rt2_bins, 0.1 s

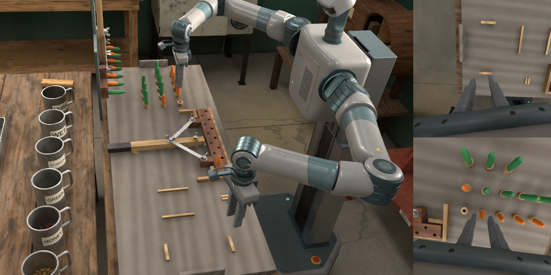R 541 -334 100, 0 0 -100, 0 -100 0, 30. L 517 514 180, 0 -1 -100, 19 -98 1, 34. Base. Camera 861 1321 1204, -21 -74 -64, -97 21 8

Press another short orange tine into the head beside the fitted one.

0 128 128 119 128 128 128 195 128 128 128 128 128 128 187 128 128 128
